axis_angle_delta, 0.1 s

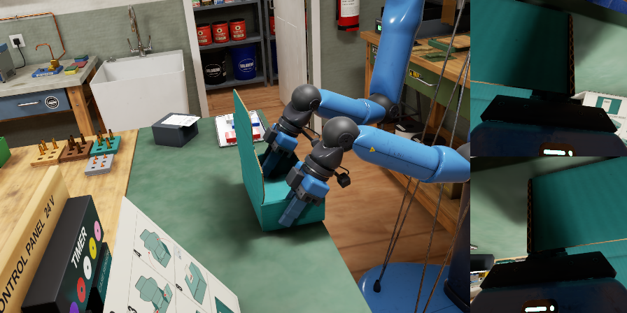R 568 -114 937, 57 -6 -82, 11 99 0, 13. L 599 109 936, 58 -7 -81, 11 99 0, 13. Base. Camera 858 810 1493, -20 -86 -46, -95 28 -11

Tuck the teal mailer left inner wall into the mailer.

right position: 0.1 -0.4 0.0; rotation: 0.46 -0.55 -0.70 0.9; gripper: 0.5
left position: -0.2 -0.5 0.0; rotation: 0.32 0.51 -0.80 0.9; gripper: 0.5
base: -0.7 -4.4 -2.8
